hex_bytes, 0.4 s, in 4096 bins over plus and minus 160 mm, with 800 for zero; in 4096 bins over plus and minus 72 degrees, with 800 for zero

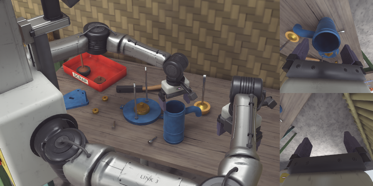R 243 726 701, 0 100 0, 61 0 -80, 94. L 101 888 1067, 0 100 0, -92 0 -39, 94. Base. Camera 1083, -3 62 79, 100 4 0

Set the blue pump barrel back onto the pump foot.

8008008008008008000007F58038AA800800800005800800800
